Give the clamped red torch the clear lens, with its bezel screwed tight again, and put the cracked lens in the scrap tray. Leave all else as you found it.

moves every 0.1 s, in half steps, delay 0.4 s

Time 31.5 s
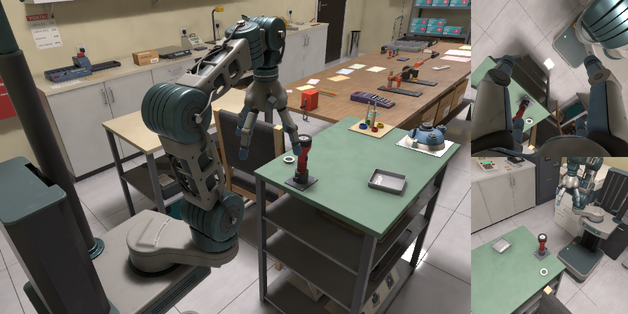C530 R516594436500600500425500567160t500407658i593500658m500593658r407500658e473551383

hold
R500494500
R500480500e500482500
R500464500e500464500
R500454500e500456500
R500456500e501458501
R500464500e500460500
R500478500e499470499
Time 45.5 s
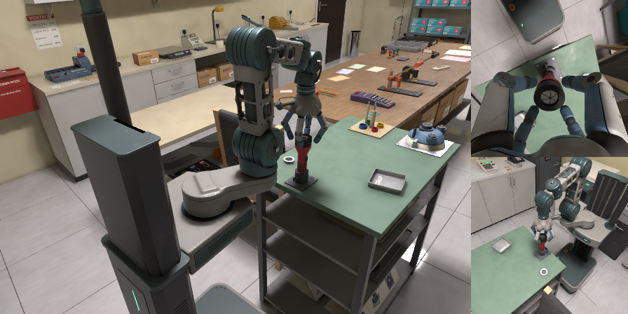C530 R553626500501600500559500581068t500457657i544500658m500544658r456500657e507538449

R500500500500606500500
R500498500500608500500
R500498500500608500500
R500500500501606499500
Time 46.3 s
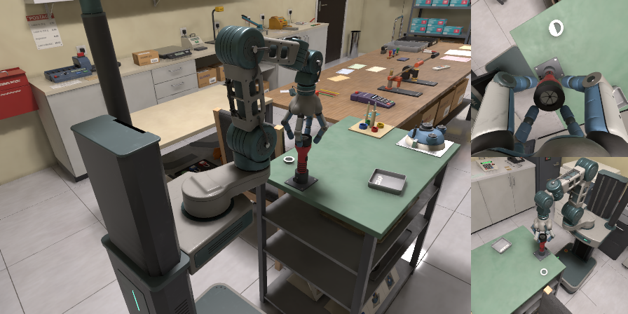C530 R553625500500600500578500438068t500457657i544500658m500544658r456500657e500538456

R500500500500606500500
R500500500500606500500
R499500501499606499500
R499500501499600499500
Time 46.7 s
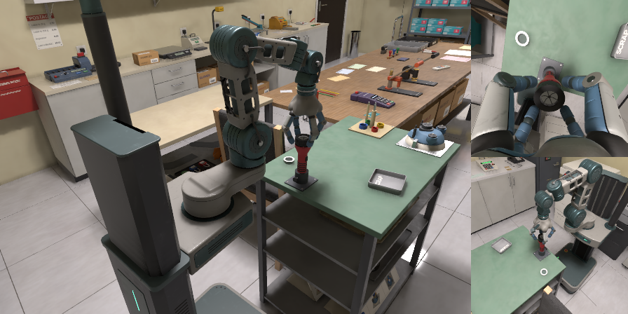C530 R553626500500600500510500400068t500457657i544500658m500544658r456500657e497538461

R500500500500564500500
hold
hold
hold
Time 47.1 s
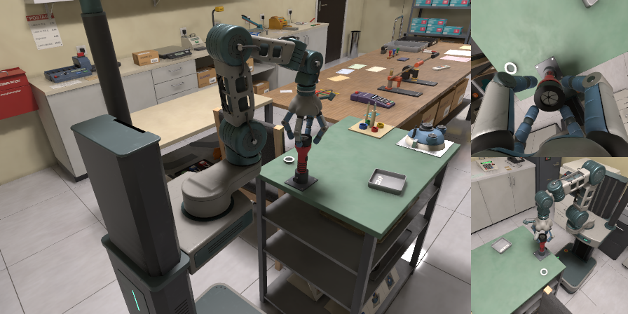C530 R553626500500600500436500423068t500457657i544500658m500544658r456500657e494538466

Rt500505500i494500500m500494500r506500500
R500500500500500500500t500511500i488500500m500488500r512500500
Rt500511500r512500500
Rt500504499i493500498m500493498r507500498
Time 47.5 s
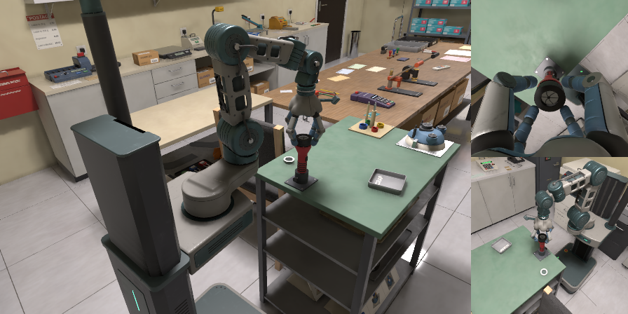C530 R553626500500600500423500437068t500457657i544500658m500544658r456500657e493538466

Rt500507497i484500494m500484494r514500495
R500500500t500514494i475500489m500475489r524500490
R500498500500492500500t500516494i473500488m500473488r525500489
R500498500500456500500
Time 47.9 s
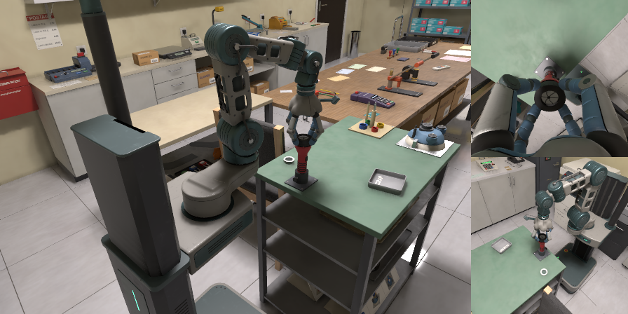C530 R553626500500600500423500437053t500464658i537500658m500537658r464500658e493538466

R500498500500416500500
R500496500500396500500e515502475
R500496500500392500500
R501496499500392500500
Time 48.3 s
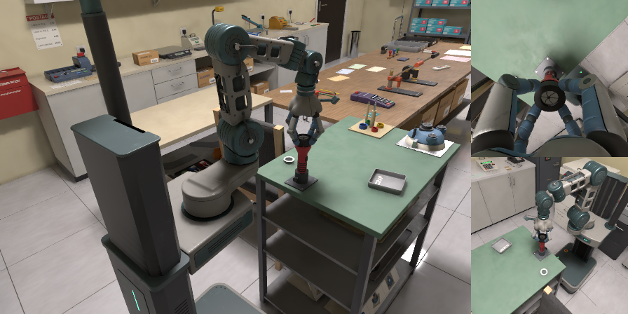C530 R553626500500600500432500427051t500465656i535500657m500535657r465500657e494538465

R500496500500394500500
R500496500500394500500
R501496499501392501500
R501496501501392501500
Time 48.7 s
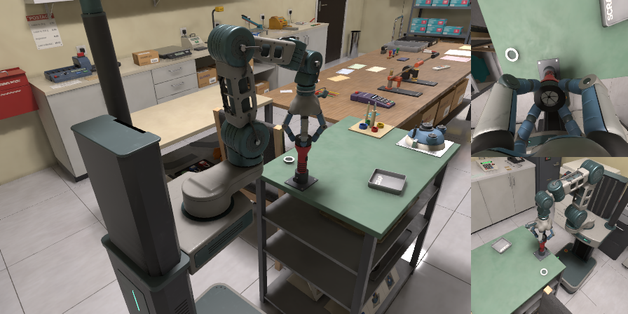C530 R553626500500600500504500400051t500465656i535500657m500535657r465500657e497538460

R501496501500392500500
R501496501500392500500e520500475
R501496501500394500500
R501496501500394500500
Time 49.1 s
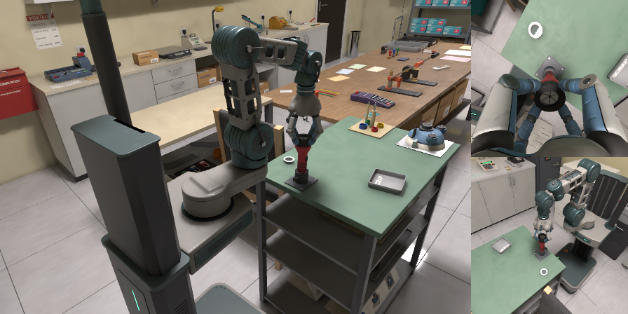C530 R553626500500600500575500434051t500465656i535500657m500535657r465500657e500538456

R501496501500394500500
R501494501501392501500
R501494501501392501500
R501494501500392500500
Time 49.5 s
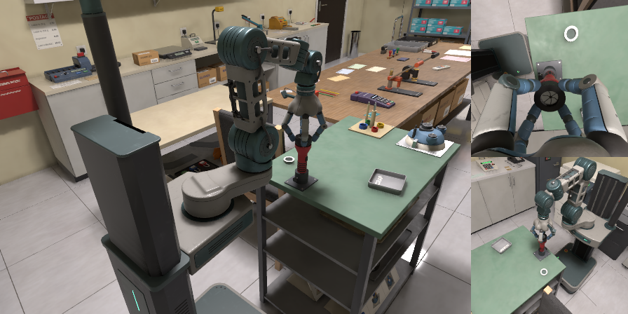C530 R553626500500600500600500507051t500465656i535500657m500535657r465500657e504538452

R501494501500392500500
R500494500500394500500
R500494500500394500500
R500494500500392500500
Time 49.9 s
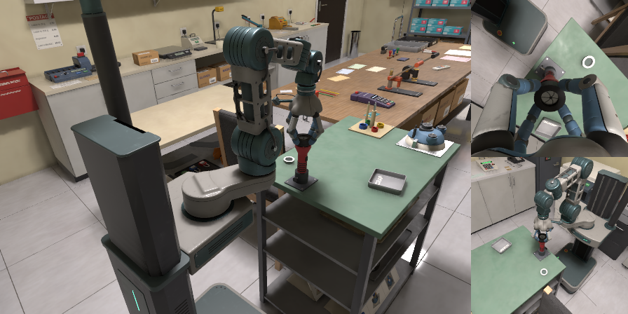C530 R553626500500600500564500577051t500465656i535500657m500535657r465500657e508538448

R500494500500392500500
R499494501500394500500
R499494501500394500500
R500494500500392500500
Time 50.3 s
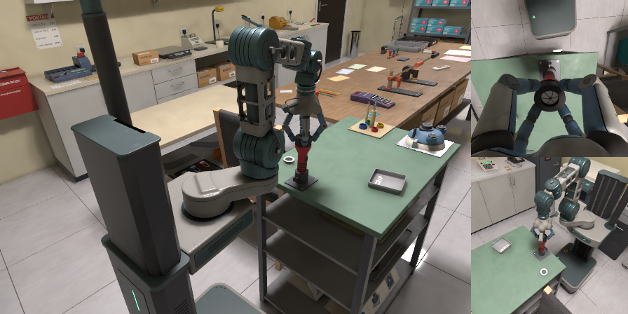C530 R553625500500600500489500599051t500465656i535500657m500535657r465500657e511538446

R500494500500392500500
R500494500500392500500
R500494500500394500500
R500492500500394500500
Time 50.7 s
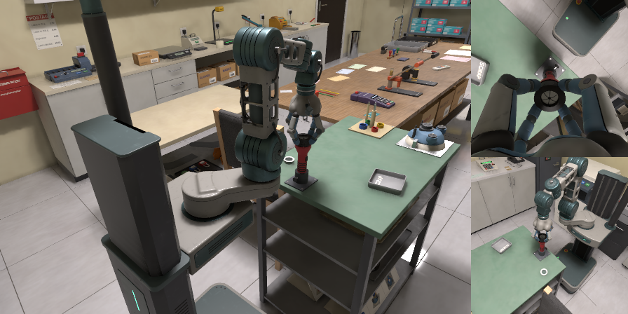C530 R553625500500600500415500553051t500465656i535500657m500535657r465500657e513538444

R500492500500392500500
R500492500500392500500
R500492500500400500500
R500492500500438500500
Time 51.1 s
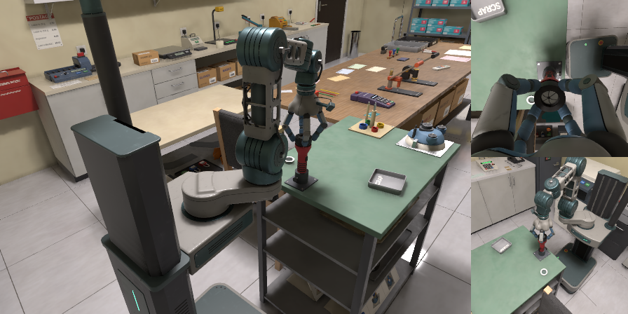C530 R553625500500600500401500486051t500465656i535500657m500535657r465500657e515538443

R500492500501478499500
hold
R500492500500500500500
Rm501474489
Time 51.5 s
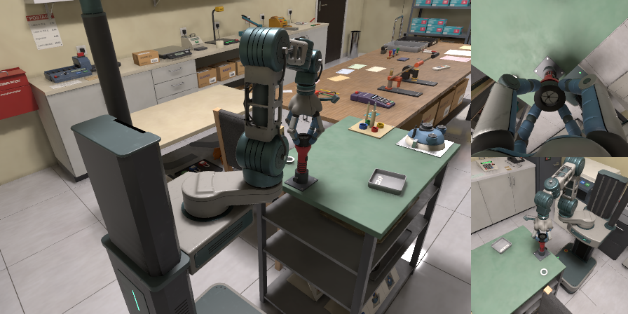C530 R553625500500600500431500427051t500465656i535500657m500535657r465500657e516538442

Rt500511496i480500492m501480492r519500492
R500494500t500504499i493500498m500493498r507500498
R500496500t500499500i501500500m500501500r499500500
Rt500497500i503500500m500503500r497500500
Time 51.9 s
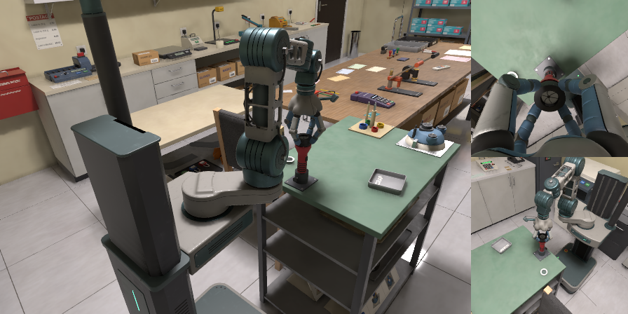C530 R553625500500600500433500426051t500465656i535500657m500536657r465500657e516538442

R500500497500508500500t500495500i505500500m500504500r495500500
R500502497500544500500t500492501i507500500m500506500r492500500
R499502499500584500500t500494501r494500500
R497500500500604500500i503500500
R499500499499608501500
R500500500499608501500
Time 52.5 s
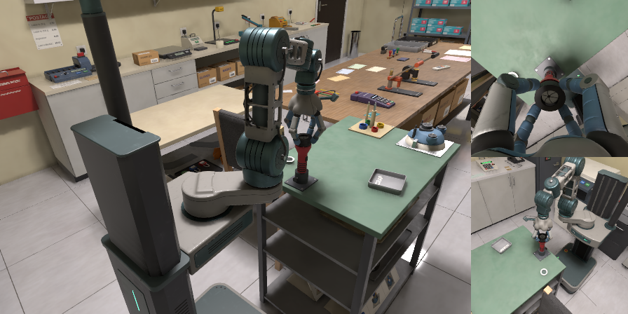C530 R553625500500600500428500431059t500461657i540500657m500539657r461500657e516538442

R500500500500608500500
R500500500500606500500e497498503
R500500500500606500500
R500500500500608500500
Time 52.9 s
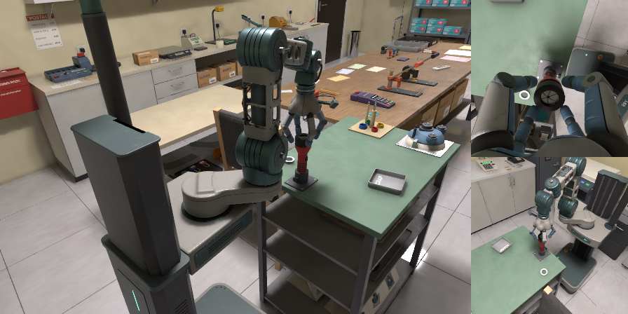C530 R553625500500600500400500500068t500456657i544500658m500544658r456500657e514538443

R500500500500608500500
R500500500500606500500
R501500499500606500500
R500500500500608500500
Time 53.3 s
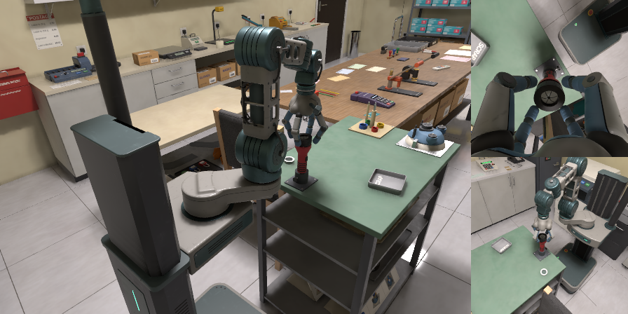C530 R553625500500600500430500572068t500456657i544500658m500544658r456500657e513538444

R499500501500608500500
R500500500500606500500
R500500500500606500500
R500500500501608501500
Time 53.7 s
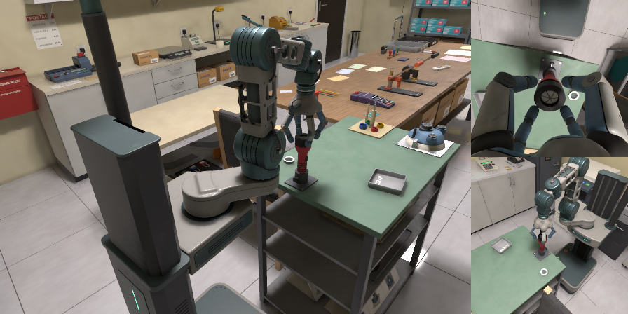C530 R553625500501600500503500600068t500456657i544500658m500544658r456500657e510538446

R500500500501608501500
R500498500500606500500
R500498500500606500500e487502512
R500500500500606500500
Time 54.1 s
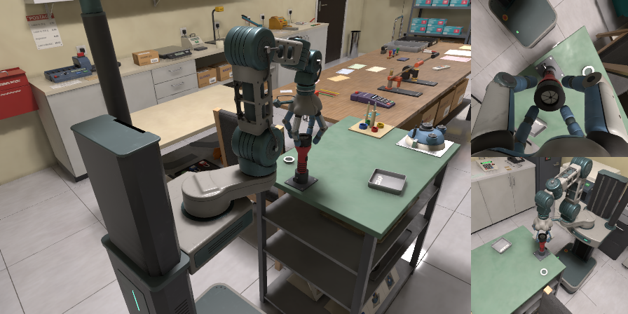C530 R553625500500600500574500567068t500456657i544500658m500544658r456500657e506538449

R500500500500608500500
R499500501500608500500
R500500500500606500500
R501500499500606500500
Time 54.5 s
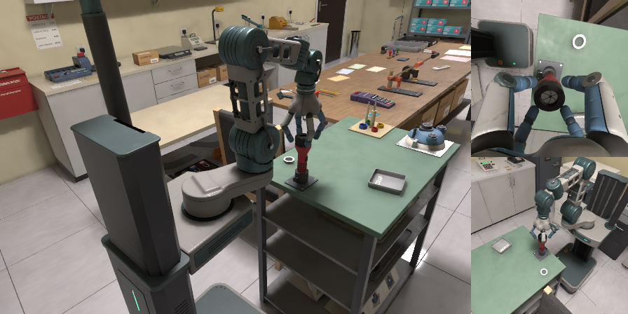C530 R553625500500600500600500493068t500456657i544500658m500544658r456500657e503538452

R500500500500606500500
R499500501499608499500
R500500500499608499500e487500518
R500500500500606500500
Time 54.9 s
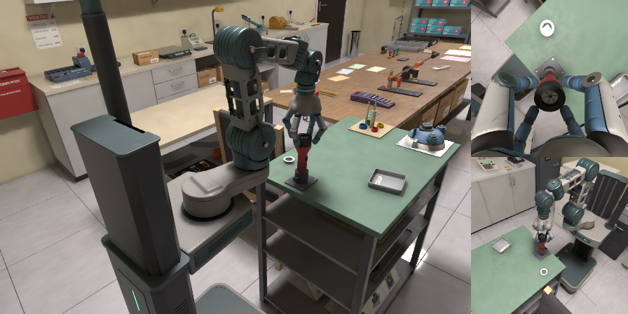C530 R553625500500600500557500418068t500456657i544500658m500544658r456500657e499538457

R501498499500606500500
R500498500500608500500
R499500501500600500500
R500502500500562500500
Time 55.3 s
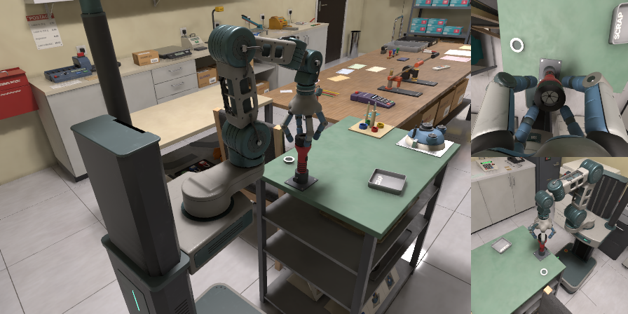C530 R553625500500600500490500401068t500456657i544500658m500544658r456500657e496538461

R500500500499522499500
hold
hold
Rt500506500i494500500m500494500r506500500
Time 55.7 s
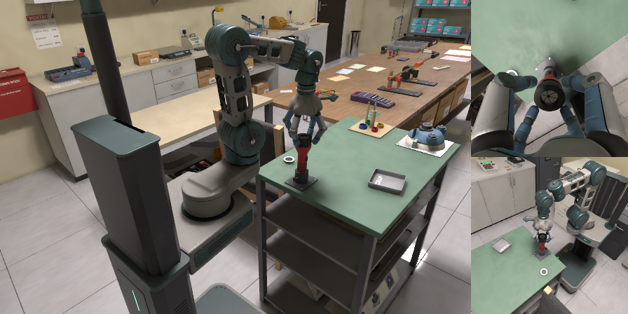C530 R553625500500600500423500436068t500456657i544500658m500544658r456500657e493538466

Rt500512500i488500500m500488500r512500500
Rm500488500r512500500
Rt500504498i493500498m500493498r506500498
Rt500509496i485500494m500485494r514500495
